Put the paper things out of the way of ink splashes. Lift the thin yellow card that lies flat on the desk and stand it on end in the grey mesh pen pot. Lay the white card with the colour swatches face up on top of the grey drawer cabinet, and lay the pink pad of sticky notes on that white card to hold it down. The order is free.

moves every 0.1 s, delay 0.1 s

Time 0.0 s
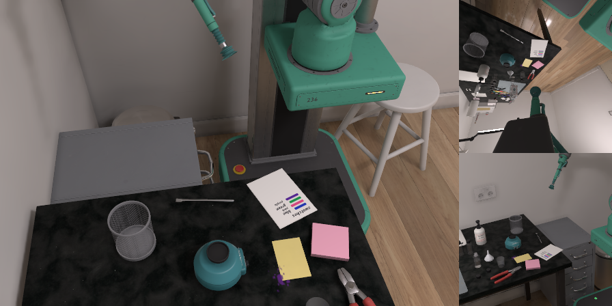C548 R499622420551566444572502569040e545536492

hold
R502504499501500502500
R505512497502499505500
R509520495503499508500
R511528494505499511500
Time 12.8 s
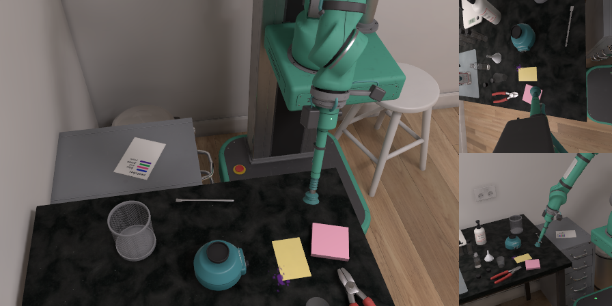C548 R542684383494592461471536589040e556541477

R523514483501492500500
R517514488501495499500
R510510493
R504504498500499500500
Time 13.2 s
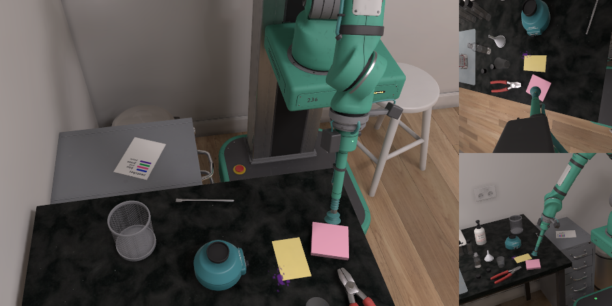C548 R552691376497593463461533586040e557545466

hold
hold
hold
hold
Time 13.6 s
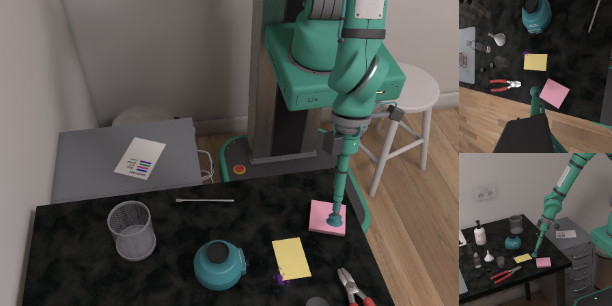C548 R552691376497593463461533586040e558545465

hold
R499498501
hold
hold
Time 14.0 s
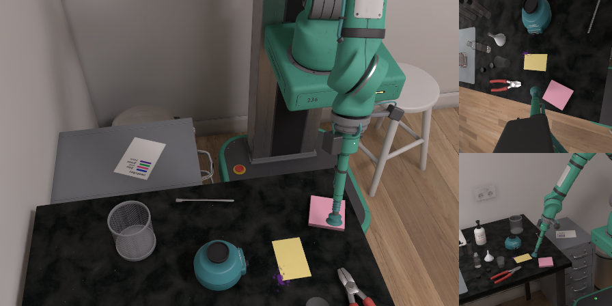C548 R552691376497593463461533586040e557545465

hold
R501502510501500500500
R502505520502500499500
R502509529503500499500
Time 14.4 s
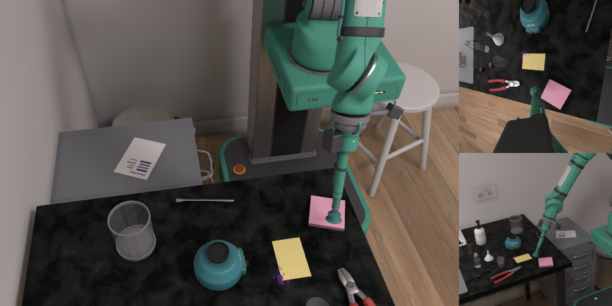C548 R552692379498593464461533586040e558545466

R501514532504500500500
R501522525506500500500
R501526514506500500500
R500523505505500500500
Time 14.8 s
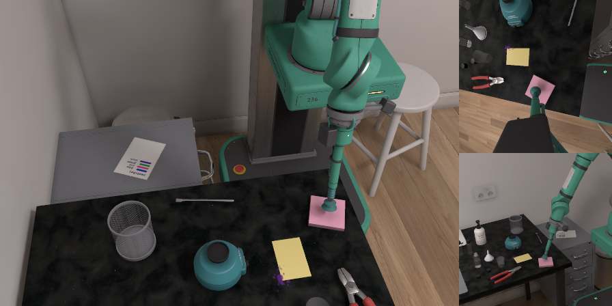C548 R553699390498595470461527588040e558545467

R500517501503500499500
R500509500502500499500
R500504501
hold
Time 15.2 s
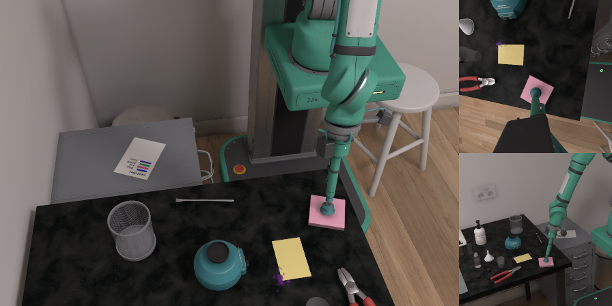C548 R553705390499597474461523589040e557549460

R500501502500500500460
hold
hold
hold
